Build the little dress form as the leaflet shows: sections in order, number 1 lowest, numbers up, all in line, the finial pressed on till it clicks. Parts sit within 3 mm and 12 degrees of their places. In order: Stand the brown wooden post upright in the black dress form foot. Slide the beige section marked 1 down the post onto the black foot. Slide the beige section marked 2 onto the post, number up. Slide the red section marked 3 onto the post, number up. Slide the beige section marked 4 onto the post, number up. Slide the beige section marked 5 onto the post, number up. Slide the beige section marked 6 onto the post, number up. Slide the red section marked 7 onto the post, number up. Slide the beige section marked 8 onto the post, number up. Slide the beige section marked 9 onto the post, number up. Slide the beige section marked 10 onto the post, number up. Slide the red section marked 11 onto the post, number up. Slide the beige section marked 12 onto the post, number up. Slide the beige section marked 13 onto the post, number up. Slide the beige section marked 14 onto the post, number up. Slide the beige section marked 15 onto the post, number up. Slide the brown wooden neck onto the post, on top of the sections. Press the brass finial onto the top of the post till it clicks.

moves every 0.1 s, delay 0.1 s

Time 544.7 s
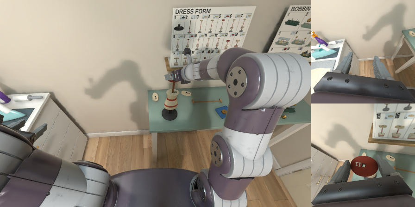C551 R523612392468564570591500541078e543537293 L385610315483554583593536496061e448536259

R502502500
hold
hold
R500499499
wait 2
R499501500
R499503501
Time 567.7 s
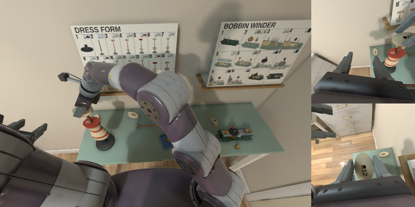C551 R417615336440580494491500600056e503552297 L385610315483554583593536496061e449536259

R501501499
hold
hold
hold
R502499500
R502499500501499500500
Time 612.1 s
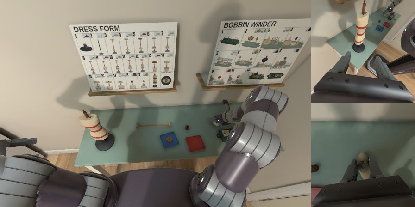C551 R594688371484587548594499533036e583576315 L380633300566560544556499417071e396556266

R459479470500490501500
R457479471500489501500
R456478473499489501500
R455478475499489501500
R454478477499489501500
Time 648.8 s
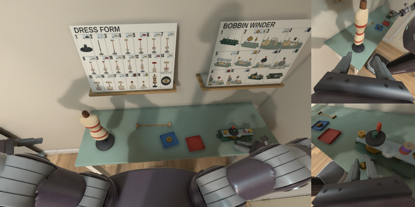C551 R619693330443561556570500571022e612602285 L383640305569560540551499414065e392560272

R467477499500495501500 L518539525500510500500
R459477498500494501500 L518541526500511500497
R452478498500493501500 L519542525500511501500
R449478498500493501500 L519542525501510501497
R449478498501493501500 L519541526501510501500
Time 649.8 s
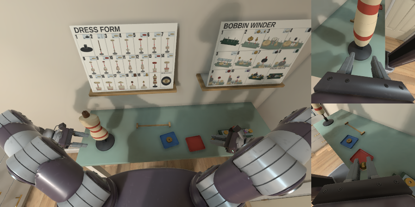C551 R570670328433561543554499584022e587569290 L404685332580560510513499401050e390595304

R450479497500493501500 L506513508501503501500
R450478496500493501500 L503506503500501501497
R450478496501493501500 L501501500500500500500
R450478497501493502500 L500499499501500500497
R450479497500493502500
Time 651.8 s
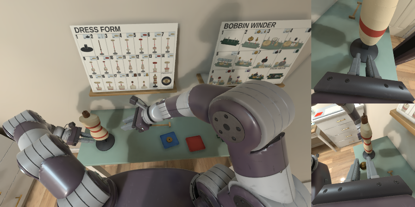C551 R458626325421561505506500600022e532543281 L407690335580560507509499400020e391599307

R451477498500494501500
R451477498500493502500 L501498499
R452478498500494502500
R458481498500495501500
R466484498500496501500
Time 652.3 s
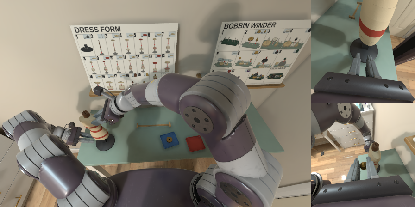C551 R434616324421561496495500600022e522544286 L407690335580560507509499400020e391598307

R476488498500497502500
R486492499
R494495499500499501500
hold
hold
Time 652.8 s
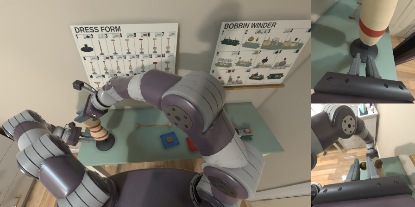C551 R422610324421560492490500600022e515546288 L407690335580560507509499400020e391598307

hold
hold
hold
R502499498
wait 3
R499498505 L502500499
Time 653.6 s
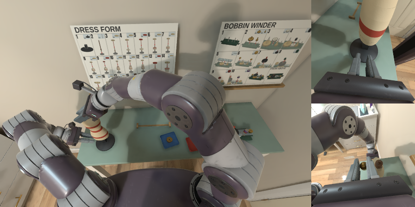C551 R422610324421560492490500600022e516545288 L407690335580560507509499400020e391598307

R497499512 L504502499
R495500520 L506504498501499501500
R493500525 L507505497
R494501522 L507505497
R496502514 L507505498
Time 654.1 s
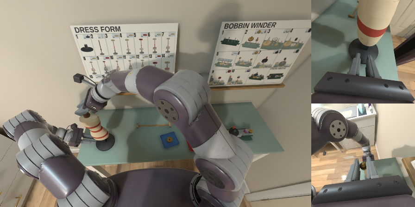C551 R419611334421561491490501599022e511550295 L410693334579560508510500400020e392599307

R499501506 L506504498
R501501501 L504502498
R501500499501500500500 L503500498
hold
hold
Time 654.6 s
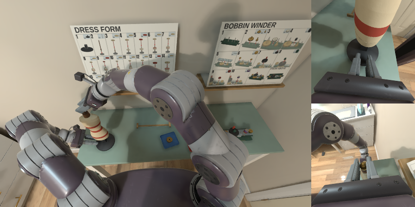C551 R418612336421560492490500599022e510551297 L411694334579560508510500400020e392599307

hold
R502500498
R501502498
R500503498500501500500
R500503498
R501502498
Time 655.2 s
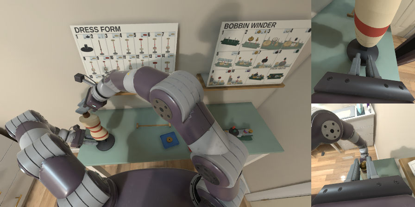C551 R418614336421561493491500600022e510551296 L411694334579560508510500400020e392599307

R502502499
R503502499
R502502499
R501501499
R501501499
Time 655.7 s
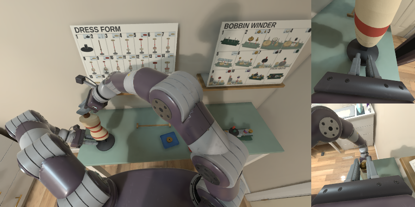C551 R418615336421560493491500600022e510552297 L411694334579560508510500400020e392599307

R502502499
R502503499
R501503499
R501499499500500500500
hold
hold
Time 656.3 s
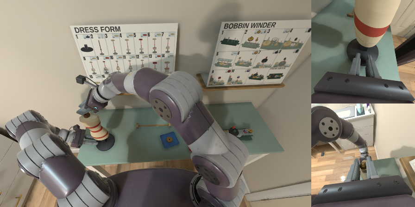C551 R418615336420560493491500600022e510552297 L411694334579560508510500400020e392599307

hold
hold
hold
R501500499 L501501499
L501503499
R501502499 L501503499
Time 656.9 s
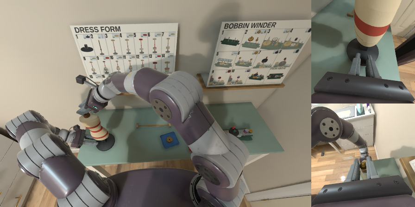C551 R418615336420560493491500600022e510552297 L411695334580560508510500400020e392600307

R501503499 L501503500
R501504499
R500506500
R500507500
R501508499
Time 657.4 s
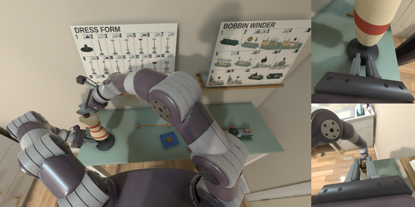C551 R417615337420559493491499600022e509552298 L411695334580560508510500400020e391601308

R501509499
hold
hold
R501506500
R501504500 L501502500
R500502500
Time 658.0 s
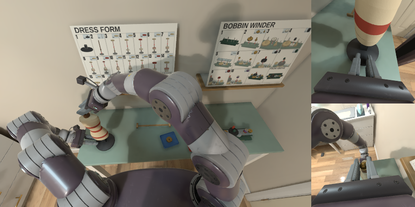C551 R417615336420559493491499600022e509552298 L411695334580560508510500400020e391601308

R500500500
R501499500
R501498500
R501497499
hold
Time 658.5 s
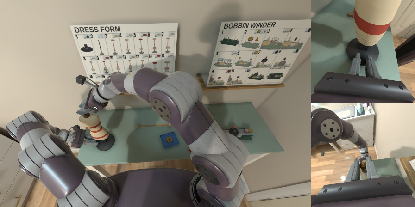C551 R418615336420560493491500600022e509552297 L411695334580560508510500400020e391601308

hold
hold
R501499500500500500518
hold
hold
hold
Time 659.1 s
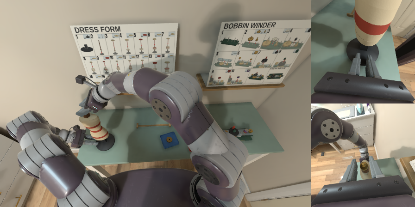C551 R418615336421560493491500600040e509552297 L411695334580560508510500400020e391601308

hold
hold
R501500499
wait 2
R504499500500500500520
R508497500
R514495501
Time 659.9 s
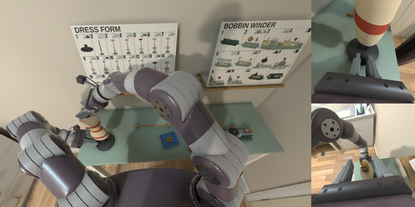C551 R419615336420560493491500600060e510551297 L411695334580560508510500400020e391601307

R519494500
R524491496
R528490490
R529488481
R530488473
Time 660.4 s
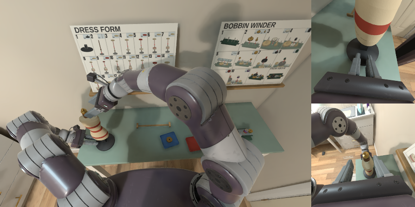C551 R432610332420560493491499600060e520545291 L411695334580560508510500400020e391601307

R527489469
R523490469
R517493476
R511496485
R505498493
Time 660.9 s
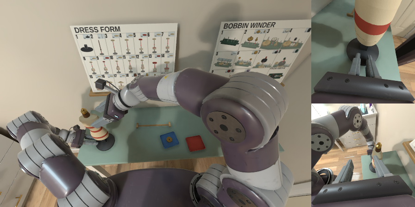C551 R443605319420560493491499600060e530539279 L411695334580560508510500400020e391601308

R502499498
hold
hold
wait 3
R501500501
hold
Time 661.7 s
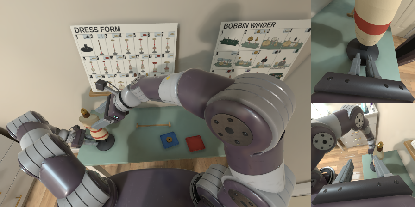C551 R443605319421560493491500600060e531538279 L411695334580560508510500400020e391601308

hold
hold
L498498499
L495493498
L489486492
L482482485
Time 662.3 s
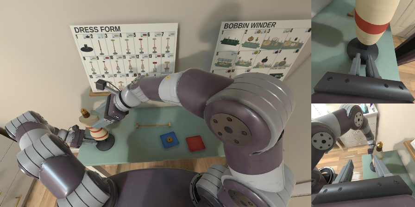C551 R443605319421560493491500600060e531538278 L409693333579560508510500400020e391598305

L474483475
L469488467
L467492464
L469494465
L477496473
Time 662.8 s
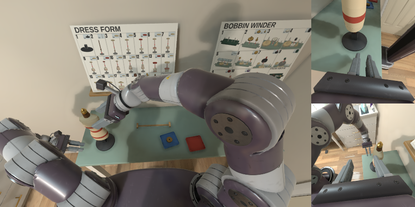C551 R443605319421560493491500600060e531538278 L393686318579560509510501401020e383596293

R502499499 L486497482
L494498491
L499499497
hold
hold
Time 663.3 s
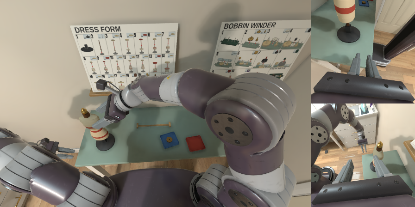C551 R444605319421560493491500600060e531538278 L387686311579560508510500401020e381597290

hold
hold
hold
hold
hold
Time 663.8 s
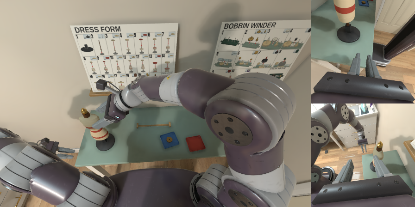C551 R444605319421560493491500600060e531538278 L387686311579560508510500400020e381597290

hold
hold
hold
hold
hold
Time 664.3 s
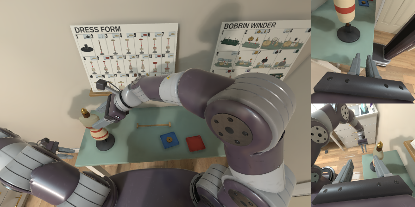C551 R444605319421560493491500600060e531538278 L387686311579560508510500400020e381597290

done
